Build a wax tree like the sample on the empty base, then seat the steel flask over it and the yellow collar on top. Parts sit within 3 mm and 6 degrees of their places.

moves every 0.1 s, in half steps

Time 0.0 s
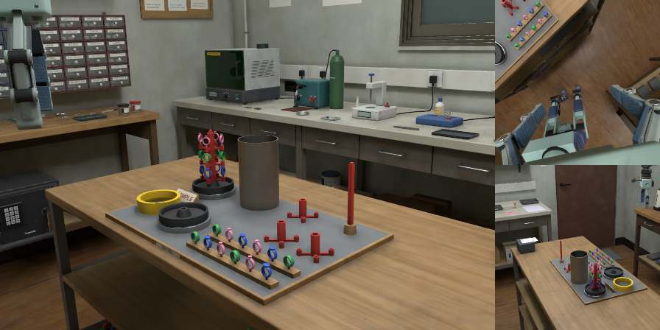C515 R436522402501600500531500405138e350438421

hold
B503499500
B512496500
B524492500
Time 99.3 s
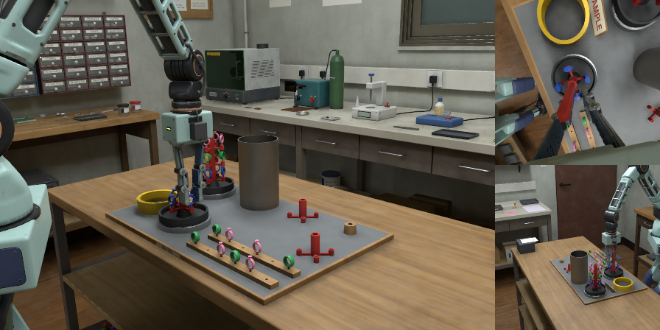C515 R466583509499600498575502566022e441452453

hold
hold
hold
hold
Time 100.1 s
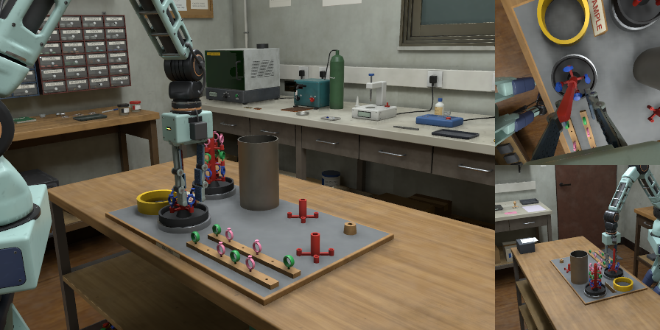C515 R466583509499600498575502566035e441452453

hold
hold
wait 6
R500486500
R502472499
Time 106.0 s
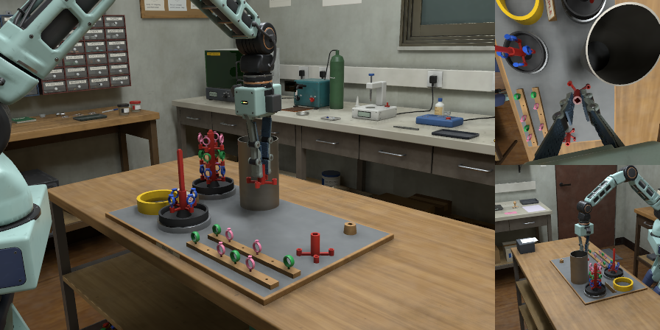C515 R503569517501600502565498576017e457463453

R395426495499540504500
R397426496497538503500
R397426496498538501500
R397426496499538502500
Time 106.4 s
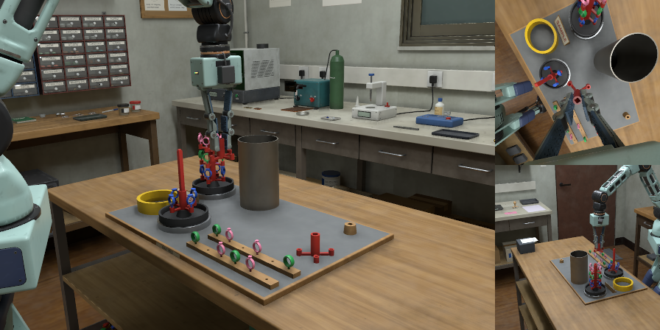C515 R480553516501600501584498554017e438449448

R405432496499534502500
R417442498499526504500
R432460498499516504500
R446476498499508502500
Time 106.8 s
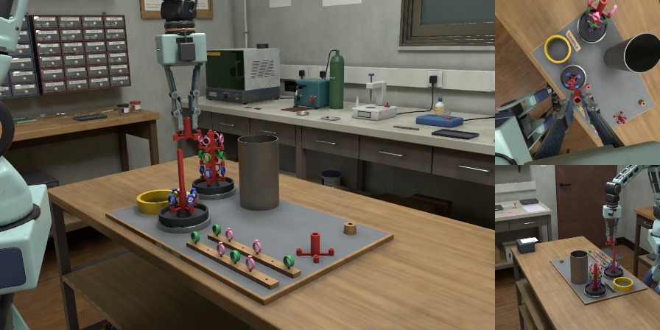C515 R464542515501600501592499539017e424442443

R465494500499504502500
R483508501
hold
hold
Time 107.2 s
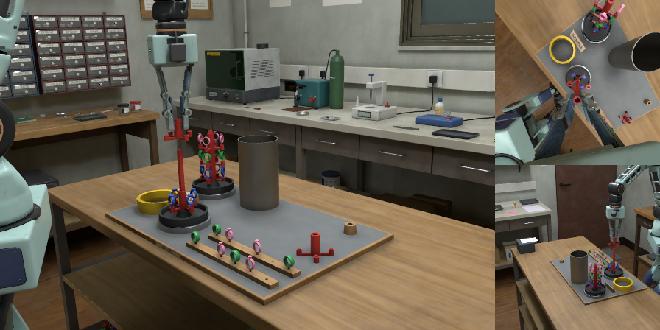C515 R460543515500600500593500538017e422441442

hold
hold
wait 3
R500508500
R500516500
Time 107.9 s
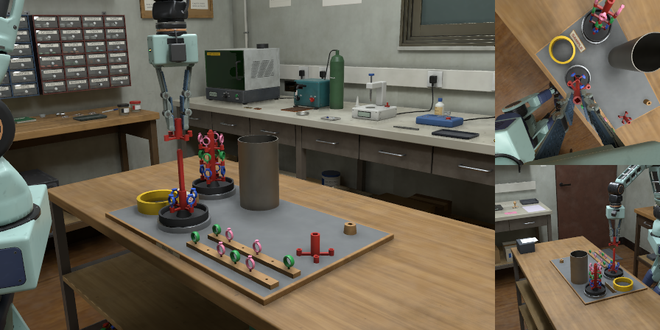C515 R460543515500600501592500538017e422442442

R500522500
R500522500502502499500
R500520500
R500514500
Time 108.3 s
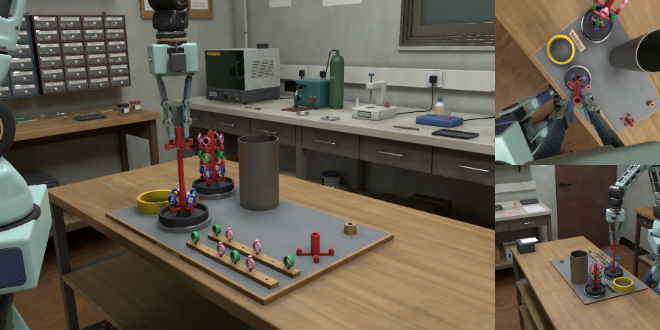C515 R460548515500600501593499537017e423442443

R502512501
R500510500
R500508500
R500506500
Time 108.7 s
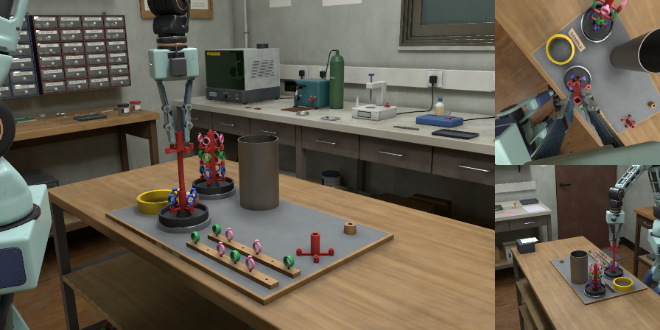C515 R460550515500600502593499537017e424442443

R500504500
hold
hold
R500502500
R500506500
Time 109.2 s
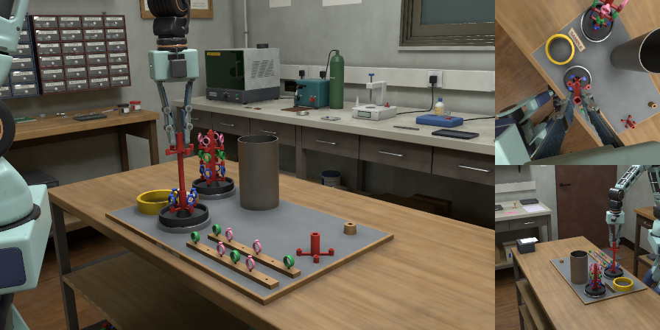C515 R461551515500600502593499537017e424442443

R500512500
R500516500
R500518500
R500520500
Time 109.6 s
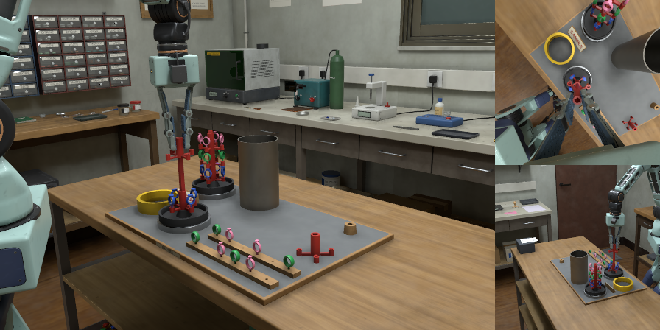C515 R460554515500600501593499537017e425443444

R500520500
R500520500
R500520500
R500520500
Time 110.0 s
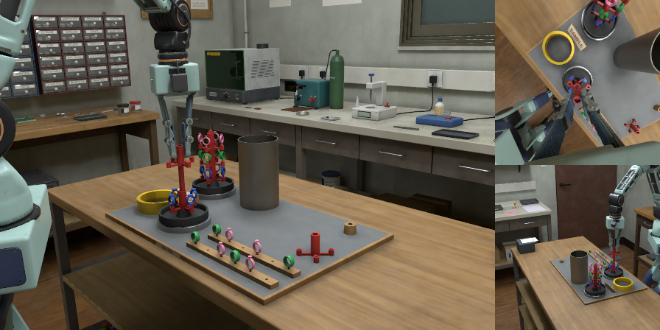C515 R460559515500600501593499537017e427444446

R500518500
R500518500
R500520500
R500522500
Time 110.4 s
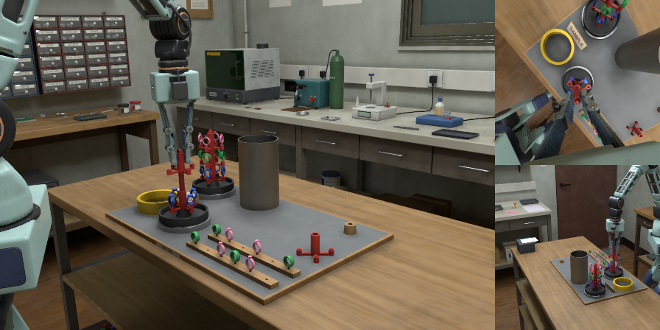C515 R460563515500600502593499537017e429445447

R500520500
R501518498
R500518500
R500516500
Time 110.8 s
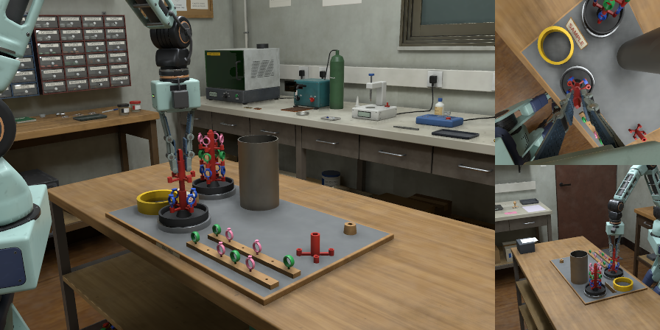C515 R460567515500600502593499537017e430446449

R500516500
R500514500
R500512500
R500510500
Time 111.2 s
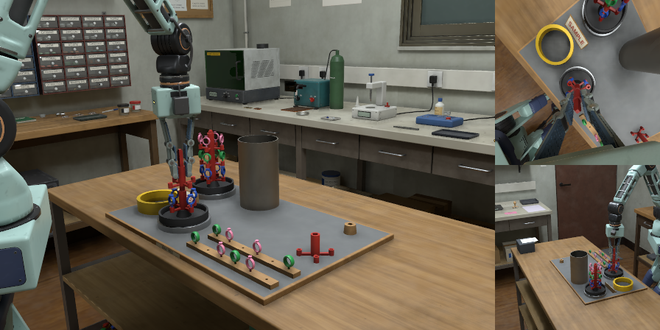C515 R461570515500600502593499537017e432447450

R500510500
R500510500
R500508500
R500508500
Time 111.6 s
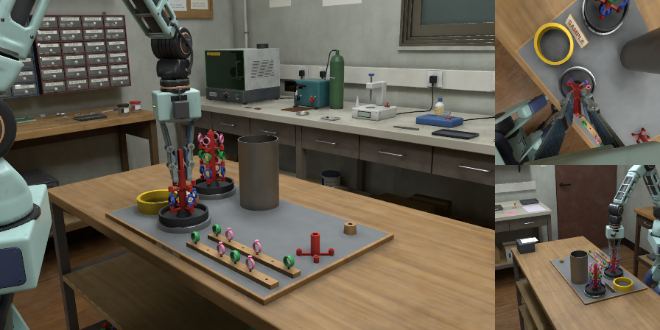C515 R461572515500600502593499537017e432447451

hold
R500502500
R500502500
hold
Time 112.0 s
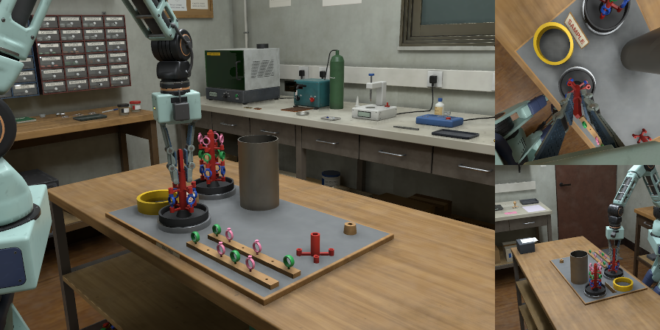C515 R460573515500600502593499537017e433448451

hold
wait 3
R500500500500500500516
hold
hold
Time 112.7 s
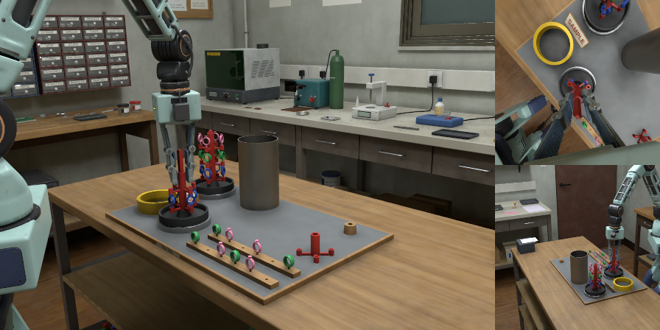C515 R460573515500600502593499537028e433448451

hold
hold
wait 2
R500484500
R501468496
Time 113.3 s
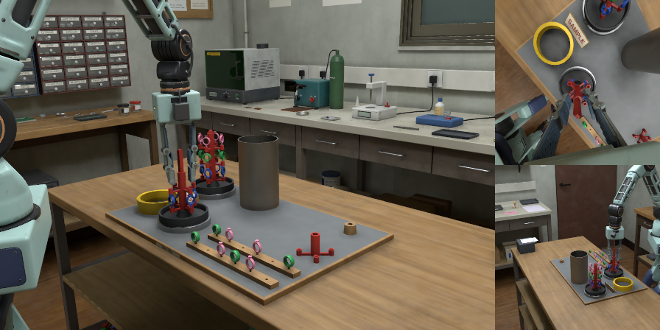C515 R461572515500600502593499537034e432447451

R505454485
R511452470
R518472449500506500500
R523498432500516500500
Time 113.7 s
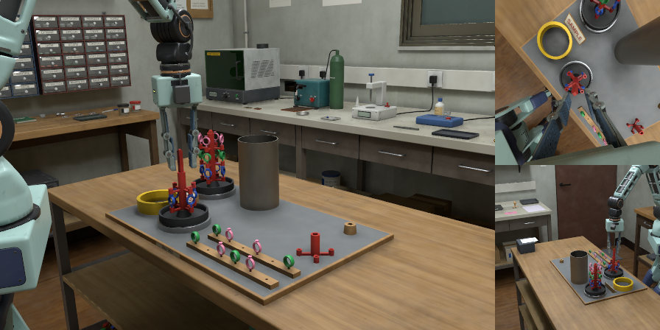C515 R463564508501600502593499536034e427443444

R522514434499536502500
R519520445499552502495
R517524451498560499500
R516524453498560499500
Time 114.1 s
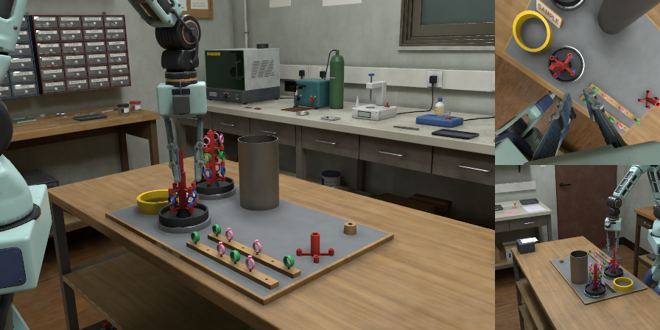C515 R467568496501600502600499502029e425442440

R518524453498560499500
R524524457500560500500
R531522466499562502500
R537520480499560502500
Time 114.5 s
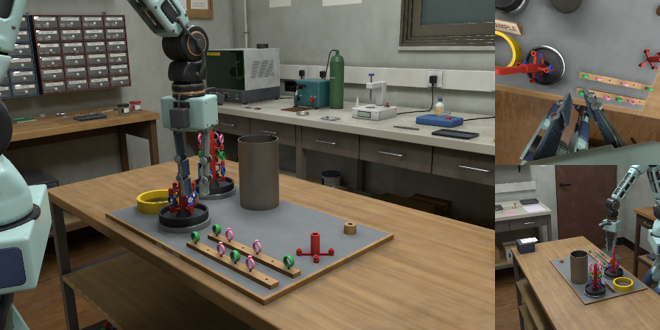C515 R473573487500600501590500457029e427443440

R541524502498558499500
R540528520498554499500
R529546521500536500500
R517560513501516498500
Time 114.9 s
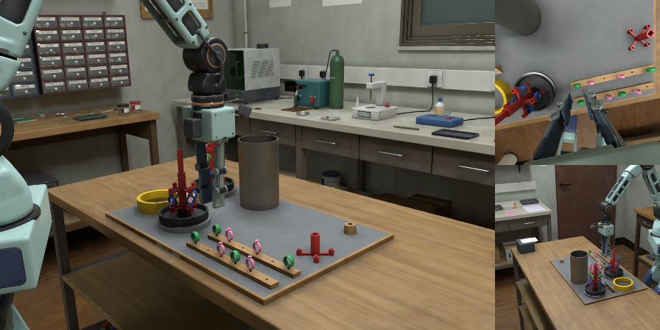C515 R481580489500600501569501427029e436447446

R506552506
R501532504
R500514500
R499504498500500500500
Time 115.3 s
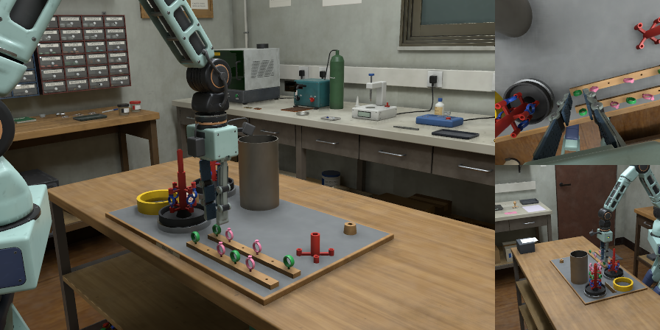C515 R481588490500600501567500426029e440451450

hold
R500498500
hold
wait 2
R500508500
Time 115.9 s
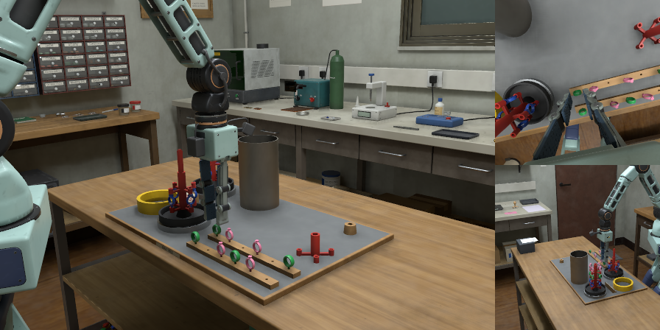C515 R481587490500600501567500426029e440451450

R499518502
R500524500
R500524500
R500520500
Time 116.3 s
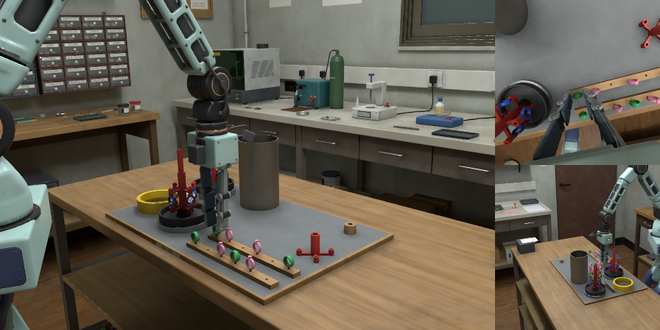C515 R481592490500600501567500426029e443453452

R500512500
R500506500
hold
hold
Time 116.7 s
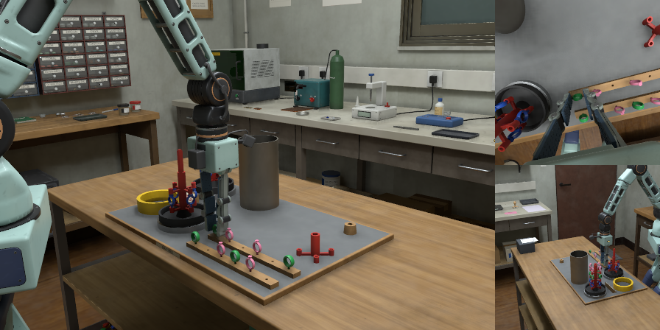C515 R481594490500600501567500426029e443453453

R500500500500500500492
hold
hold
hold
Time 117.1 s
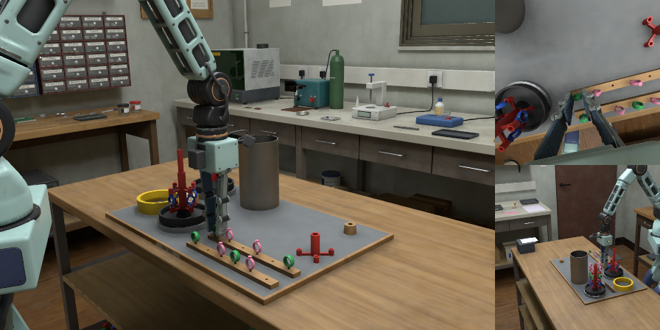C515 R481594490500600501567500426022e443453453

hold
hold
R500486500
R496472501
R477458499
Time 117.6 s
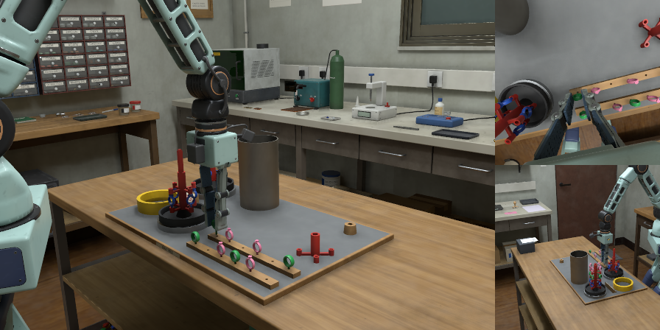C515 R481590490500600501567500426022e442452451

R456448501
R432442504
R415442510
R418444529
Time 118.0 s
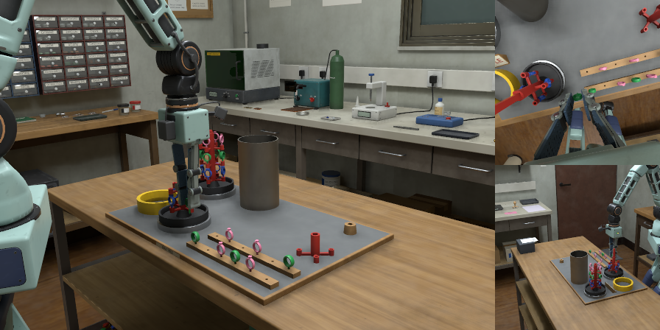C515 R465577491501600501567500426022e428444446

R435446549
R456452564
R472462565
R482476559
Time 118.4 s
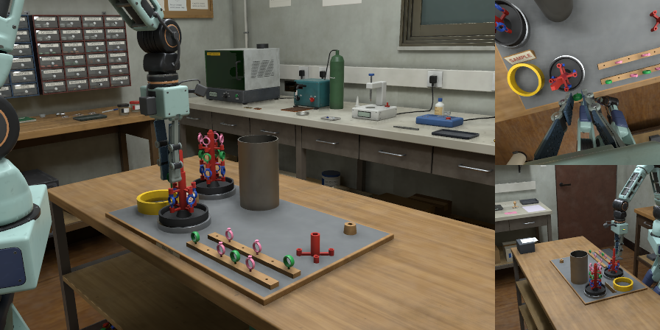C515 R456568504501600500567500426022e421442445

R487490548
R493504529
R498512512
hold
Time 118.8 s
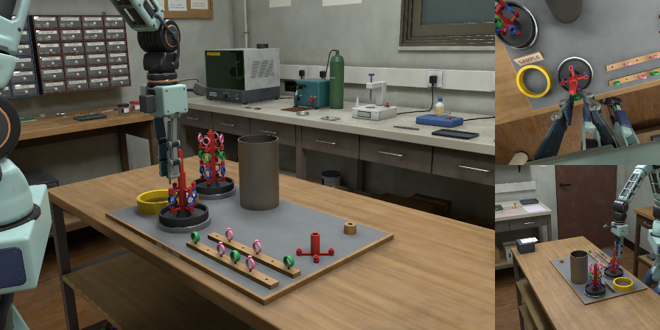C515 R455569510500600500567500426022e422443449

R500502500
hold
hold
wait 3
R500506500
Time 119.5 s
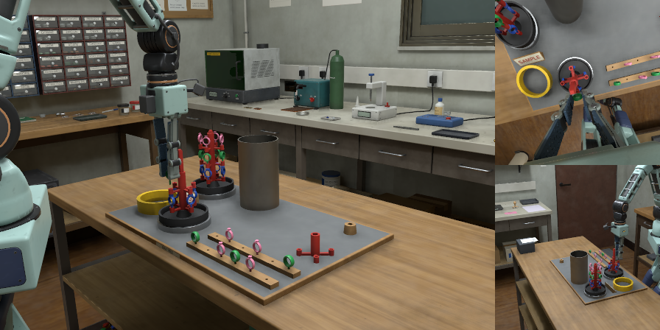C515 R455569510500600501567500426022e422443449

R500512500500502500500
R500514500
R500512500
R500510500
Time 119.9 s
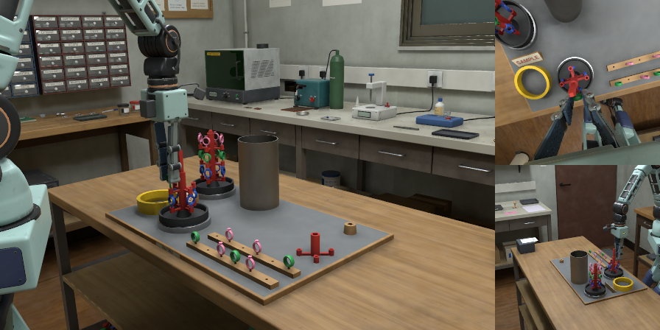C515 R455571510500600501567500425022e423444450

R500508500
R500506500
R500504500
hold
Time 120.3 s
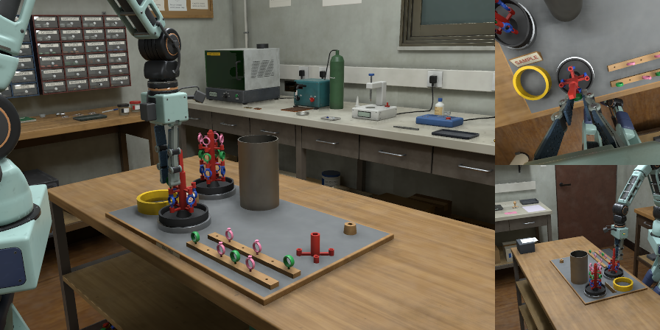C515 R455573510500600501567500425022e424445451

hold
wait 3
R500500500500500500513
hold
hold
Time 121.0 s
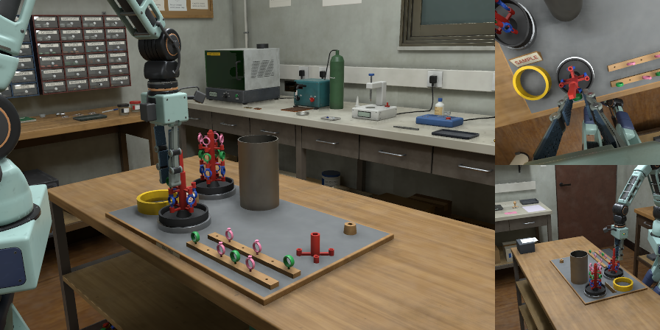C515 R455573510500600501567500425032e424445451

hold
hold
hold
hold
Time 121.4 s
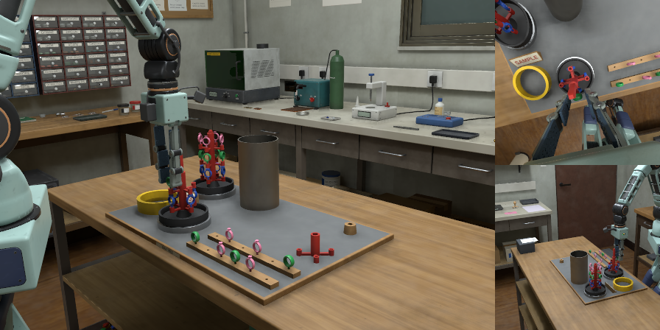C515 R455573510500600501567500425035e424445451

hold
hold
hold
hold
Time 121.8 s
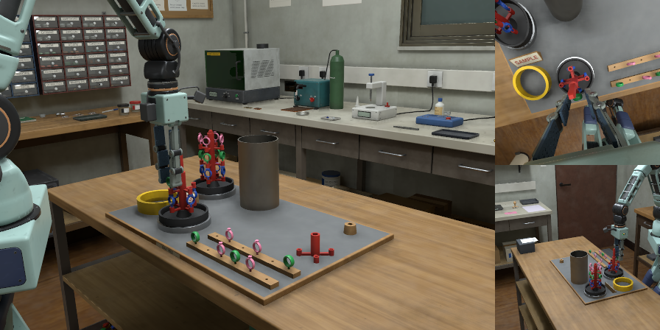C515 R455573510500600501567500425035e424445451

hold
hold
hold
hold
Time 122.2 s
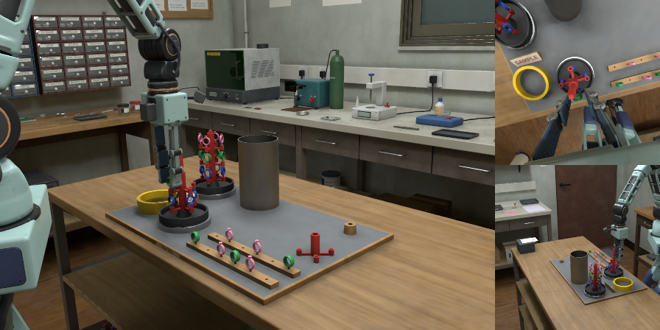C515 R455573510500600501567500425035e424445451

hold
hold
hold
R500486500
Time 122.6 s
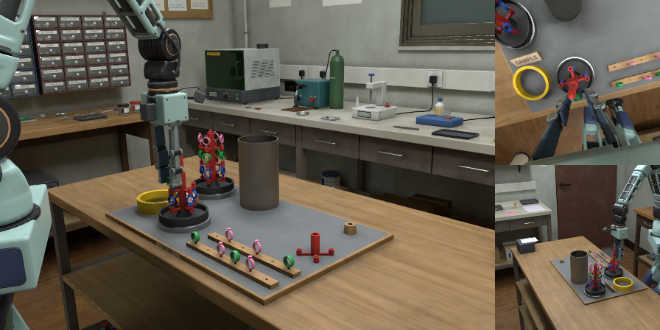C515 R455572510500600501567500425035e424445451

R501470498
R504454493
R510452482500500500494
R522472463
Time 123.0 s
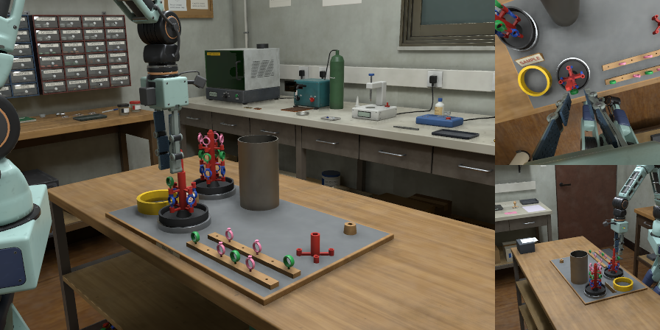C515 R456563507500600501567500425030e420442446

R533502441
R541534427
R545554420
R543566421
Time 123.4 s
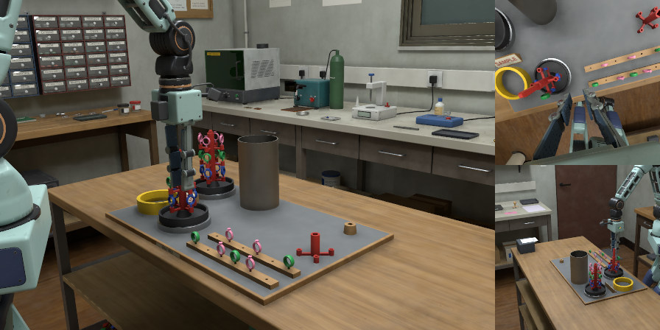C515 R465571491500600501566501425029e422442442

R539570428
R528566448
R519558466
R508542481
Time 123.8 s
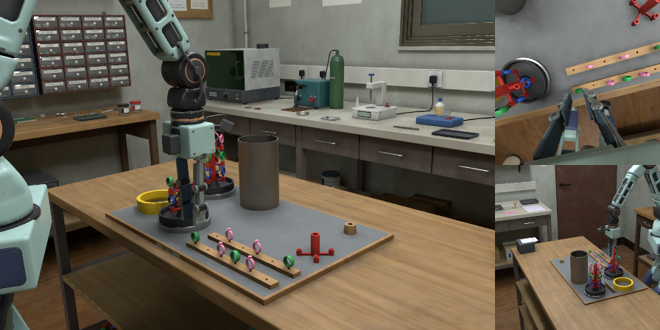C515 R471585481500600501567501425029e431445444

R504526493
R501512498
R500504500500498500500
hold
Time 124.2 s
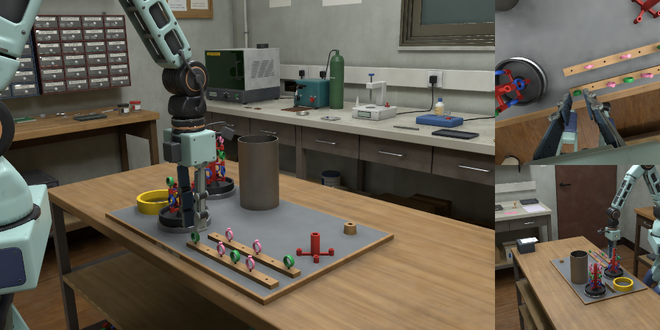C515 R471588480500600501567501426029e434446445

hold
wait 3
R500508500
R498518499
R498524499
